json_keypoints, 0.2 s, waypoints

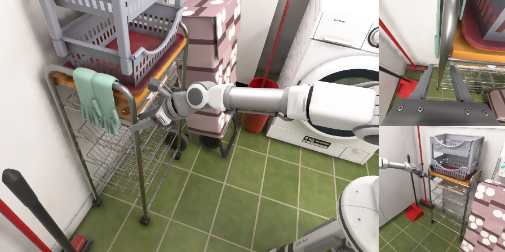R 820 63 730, 74 0 -67, 1 -100 0, 42. Camera 546 506 1258, 18 -67 -72, -94 -33 8
{"arm": {"points": [730.8, 62.3, 810.8, 819.7, 93.5, 730.3, 820.1, 31.5, 730.6]}}

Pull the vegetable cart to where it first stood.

{"arm": {"points": [742.6, 61.8, 810.6, 831.9, 93.0, 730.6, 832.2, 31.1, 730.8]}}
